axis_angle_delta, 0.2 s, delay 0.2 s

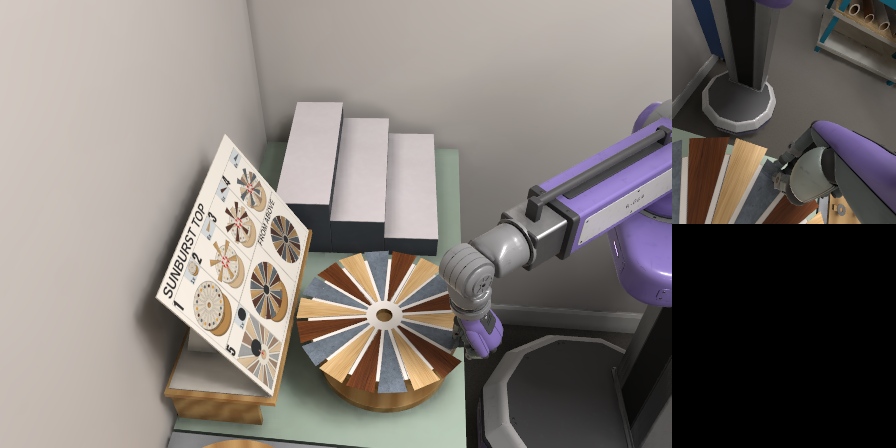R 441 300 152, 42 -26 -87, -85 23 -48, 0, tips 15 41 122, 23 54 121, 6 53 123, -8 29 64, -17 31 56. Base. Camera 544 1003 1109, 12 -71 -69, -99 -12 -4

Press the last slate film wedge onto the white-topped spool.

position: 0.0 0.0 0.0; rotation: 0.79 0.51 0.33 0.1; gripper: 0.2; thumb: -0.1 -0.3 0.0; index: -0.1 0.3 0.1; middle: 0.0 0.3 0.0; ring: 0.0 0.0 0.0; little: 0.0 0.0 0.0
base: 0.0 0.0 0.0
